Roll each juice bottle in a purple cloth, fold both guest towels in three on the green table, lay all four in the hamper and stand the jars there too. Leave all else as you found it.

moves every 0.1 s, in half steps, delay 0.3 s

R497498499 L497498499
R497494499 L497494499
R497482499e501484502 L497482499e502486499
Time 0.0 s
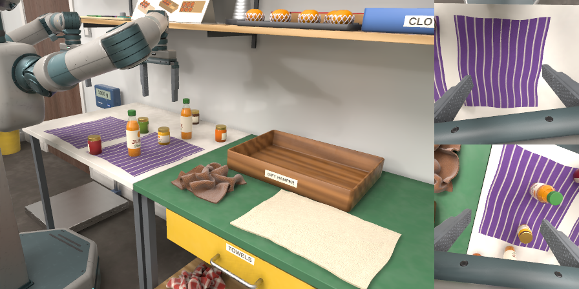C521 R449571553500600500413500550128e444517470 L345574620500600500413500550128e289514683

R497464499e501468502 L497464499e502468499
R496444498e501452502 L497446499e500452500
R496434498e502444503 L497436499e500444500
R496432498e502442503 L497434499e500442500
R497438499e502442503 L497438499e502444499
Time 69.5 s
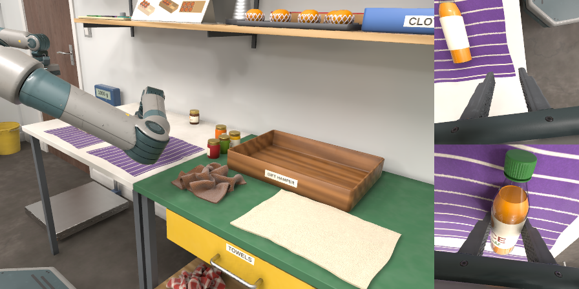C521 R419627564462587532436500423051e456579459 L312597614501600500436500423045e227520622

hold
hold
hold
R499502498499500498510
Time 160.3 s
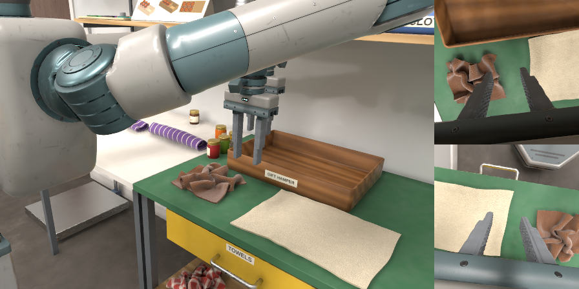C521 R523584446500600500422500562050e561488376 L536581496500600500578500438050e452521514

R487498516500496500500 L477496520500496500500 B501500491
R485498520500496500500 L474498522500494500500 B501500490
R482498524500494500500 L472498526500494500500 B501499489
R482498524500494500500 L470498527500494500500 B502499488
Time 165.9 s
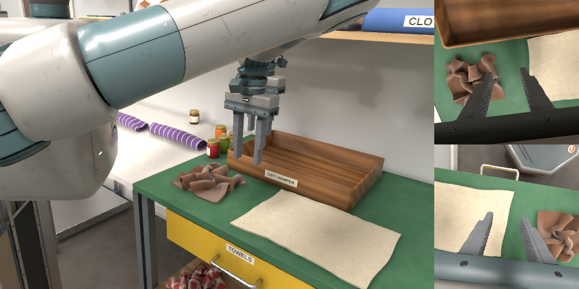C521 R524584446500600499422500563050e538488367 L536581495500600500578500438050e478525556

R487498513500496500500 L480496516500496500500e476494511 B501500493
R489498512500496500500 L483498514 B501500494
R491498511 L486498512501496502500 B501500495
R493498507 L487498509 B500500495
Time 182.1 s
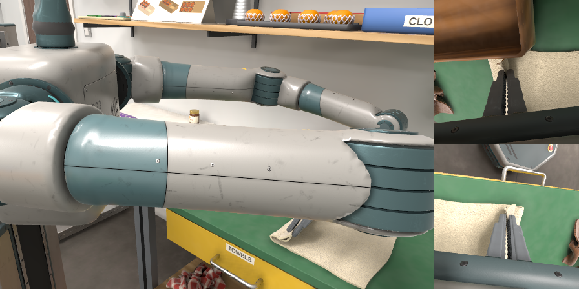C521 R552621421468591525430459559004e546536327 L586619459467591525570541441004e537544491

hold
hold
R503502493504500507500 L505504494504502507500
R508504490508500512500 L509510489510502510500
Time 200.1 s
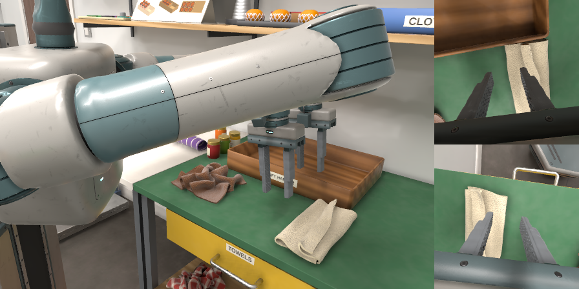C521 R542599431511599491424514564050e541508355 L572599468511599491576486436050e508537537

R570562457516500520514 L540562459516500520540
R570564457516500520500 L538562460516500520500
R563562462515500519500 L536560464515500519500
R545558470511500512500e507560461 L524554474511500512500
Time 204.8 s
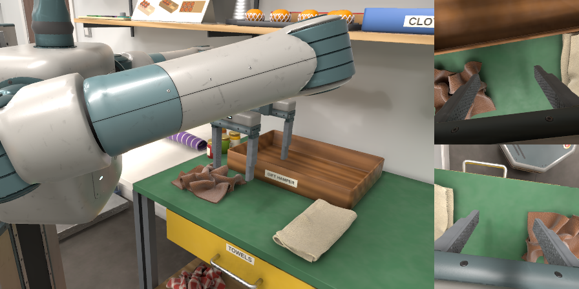C521 R515597453501600500423500564100e537510373 L543597490500600500577500436100e487535552

hold
hold
R499498496 L501498497
R501498494 L502498496500502500500 B500500501
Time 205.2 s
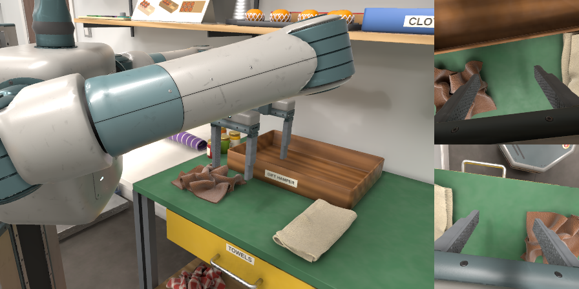C521 R514596454500600500423500564100e537510374 L543597490500600500577500436100e487535553

R503498493500502500500 L504498492 B500500503
R503498491 L507496488500502500500 B499500506
R507498488500504500500 L510496483500504500500 B499500507
R509498484500504500500 L515496480 B499499509
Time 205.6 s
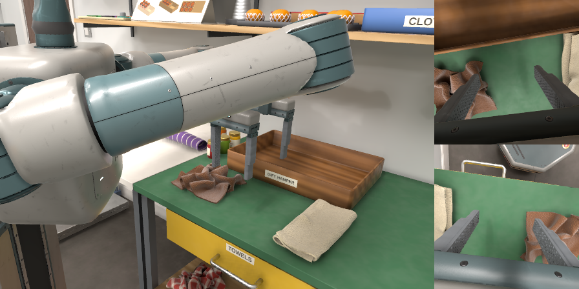C521 R514596453500600500423500564100e537510374 L543597490500600500577500436100e486535553

R511498480500506500500 L519498475500506500500 B499499511
R514500478500506500500 L522498473500506500500e531496481 B498499512
R516498477500508500500e508498476 L525498469500508500500e537494480 B498500513
R518498473500508500500e508496476 L527498465502508499500 B498500515
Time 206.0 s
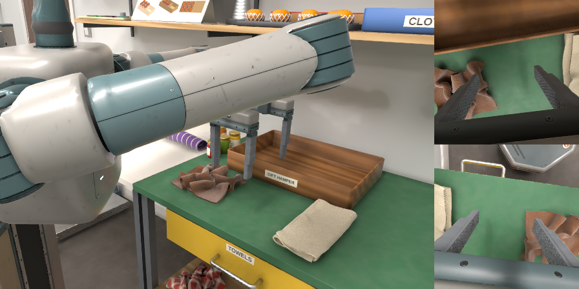C521 R514596454500600500423500564100e538510374 L543596491500600500577500436100e486535553

R520498472500508500500e509494470 L530498463502508499500 B498499516
R522498468500510500500 L535498459500510500500 B498499518
R524498464500510500500 L537496455500510500500 B498499519
R526498463500510500500 L538498452499510498500 B497499520
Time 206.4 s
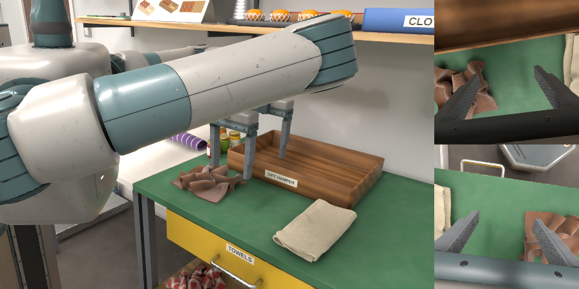C521 R514596454500600500423500564100e540509376 L542597491500600500577501436100e484534551

R526498463500512500500 L539498451499512498500 B497499521
R527498462500512500500 L540498449499512498500 B497499522
R529498461500512500500 L544498448500512500500 B497499522
R530500458500512500500 L545498445500512500500 B497499523
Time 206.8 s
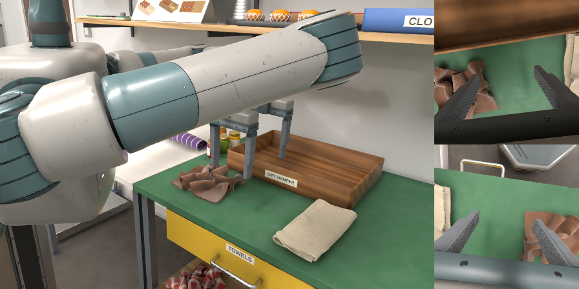C521 R514596454500600500423500564100e541509376 L542597491499600500577501437100e482534550

R531498457500512500500 L547496444502512499500 B497499524
R531498457500514500500 L547496444501514497500 B497499524
R531498457500514500500 L547498444501514497500 B497499524
R531498457500514500500 L548498443500514500500e557494456 B497499524
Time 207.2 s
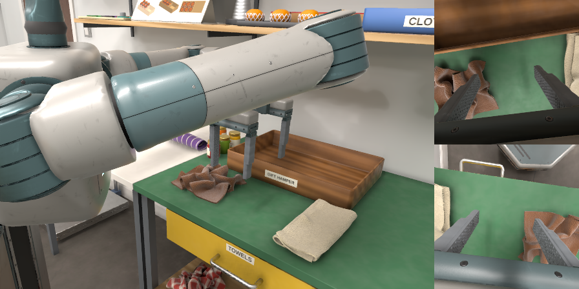C521 R513597455500600501423499563100e545509378 L542597491499600500577501437100e479534548

R531498457499512498500 L548498443500514500500 B497499524
R531498457499512498500 L548498443500512500500 B497499524
R531498457500512500500e512496458 L547498444500512500500 B497498523
R530498458500514500500 L545498445499512498500 B497498522
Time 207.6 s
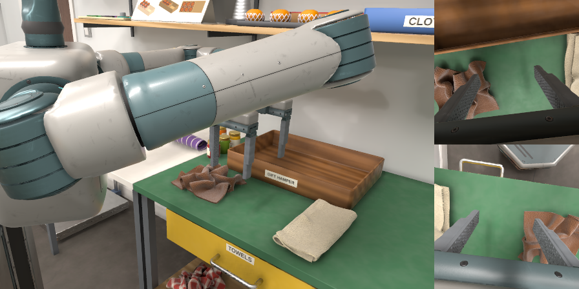C521 R513596455500600501423499564100e547508379 L542597492500600500577501436100e476533545

R530498458500514500500 L545498445501512497500 B497499522
R528500459500512500500 L544498448501512497500 B497499522
R527500462500512500500 L541498450500512500500 B497499521
R527498465500510500500 L539498451500512500500 B497499520
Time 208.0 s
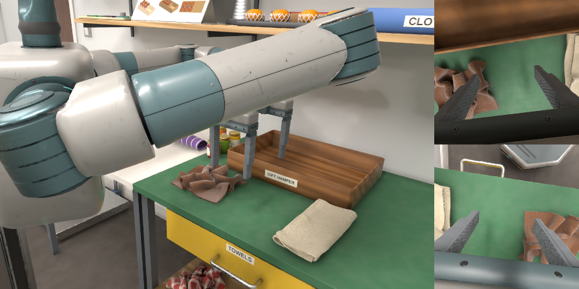C521 R514596454500600501423500564100e550507380 L542597491499600500577501436100e474533541

R527498465500510500500 L538496452500510500500 B498500519
R524498467500510500500 L536496456502510499500 B498499517
R523498470500510500500 L535498462502508499500 B498499516
R520498472500508500500 L532498461502508499500 B498499515
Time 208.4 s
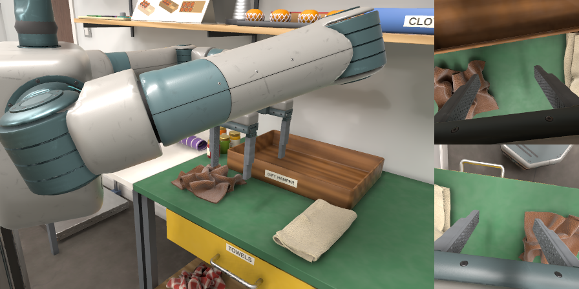C521 R514597454500600501423500564100e551507381 L542597491499600500577501436100e472533538

R516498474500508500500 L528498466499508498500 B498500513
R514498478 L524498471499508498500 B498500511
R513498479500506500500 L521498474 B499500510
R512498482 L517498479500504500500 B499499509
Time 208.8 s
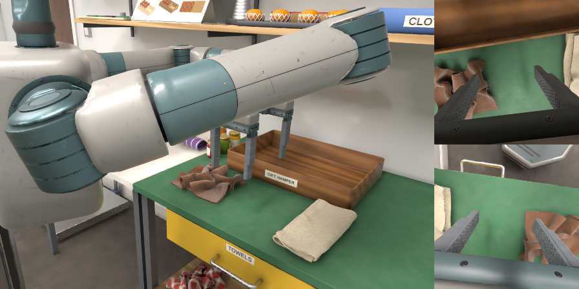C521 R514596454500600501423499564100e554507382 L542597490499600501577501436100e470533535

R510498486500504500500 L515498480500504500500 B499499507
R507498488 L512498485 B499500505
R503498491
R501498494499502498500 L502498496
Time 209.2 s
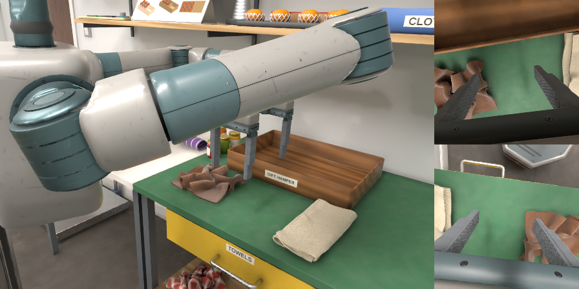C521 R514596454500600501423499564100e555507382 L543597490500600500577500436100e470534533

hold
hold
hold
hold
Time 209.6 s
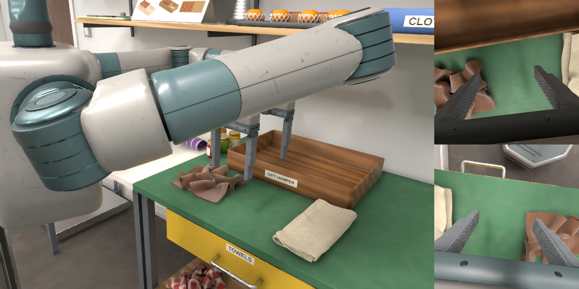C521 R514596453500600500424500565100e555507382 L543597490500600500577500436100e470534532

R487520521500500500493 L480518509500500500493
R477540540 L462540519
R467558559500500500493 L449558528
R463564566 L443564534500502500493
R463566566500500500493 L442564532
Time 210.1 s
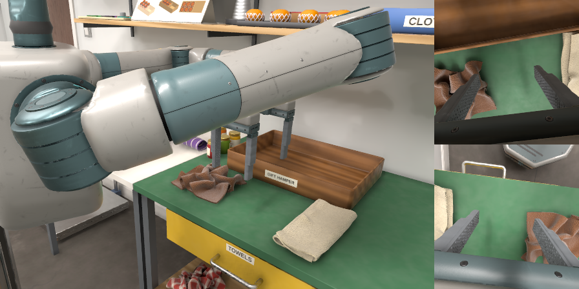C521 R514598454500600500424500565093e554509385 L542598490500600500577500436093e468535534

R465564562 L444562528500502500493
R474546544502500499493 L459544518500500500500
L478524510500500500493
R493508507502500499493 L491508501
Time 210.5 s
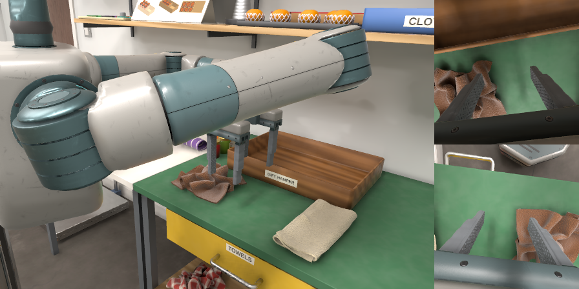C521 R509607464500600499424500565081e552515395 L535607495500600500576500435086e462540539

R497500499 L496500498500500500493
R499498498501500502493
L499498498500500500493
R499498498500500500493
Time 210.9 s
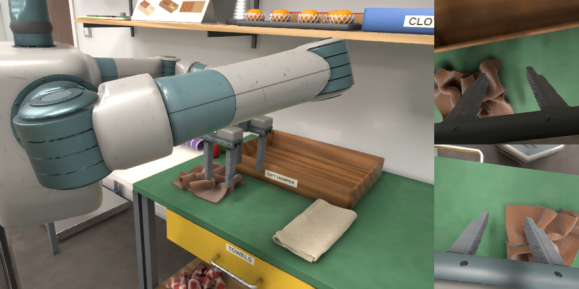C521 R506613469500600500424501565067e549519401 L530613497500600500576500435072e457543542

L499498498500500500493
R499498498500500500493
L499498498500500500493
R499498498500500500493
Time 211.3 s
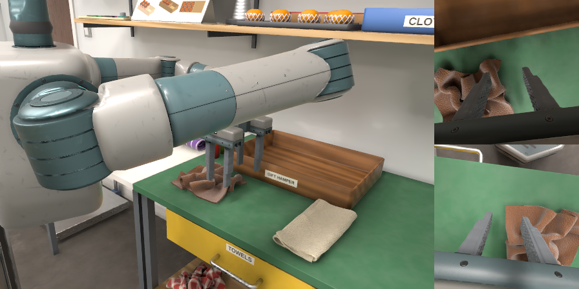C521 R506613469500600500424500565053e549519402 L530613497500600500576500435051e457544542

L501498497500500500494
hold
R499500498 L497498499
R492508510502496499500e495504511 L485508510502498499500
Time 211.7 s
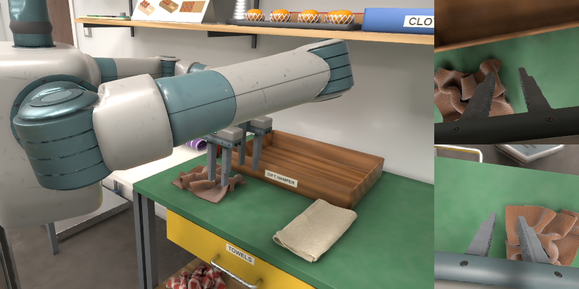C521 R506613470500600500424500565039e549520402 L530613498500600500576500435044e457544542

R484520523502490499505e486516529 L471520522502496499504
R478530535500486500500e479522541 L459530533500494500500
R474536540500486500500e477530545 L456536535500494500500
R478536532e484530533 L463534528
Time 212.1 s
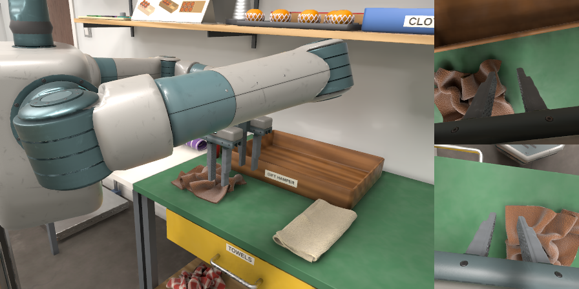C521 R506613470500600500424500565039e549520402 L529613498500600500576500435038e456544542

R484534518503494501500 L477530516
R491532508 L487526506501498502500
R492530503 L492526503
R494522502 L494518502
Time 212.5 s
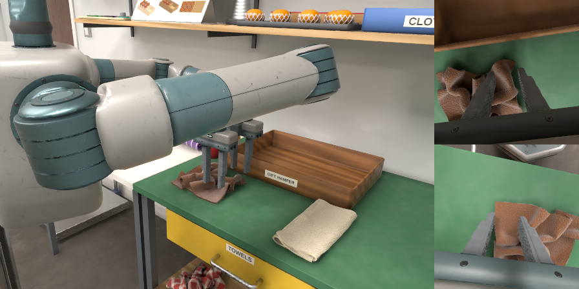C521 R502619476500600499419500559044e545524409 L522619504501600500578500438042e449547547

R496512501500500500500 L496510501500500500500
hold
hold
hold
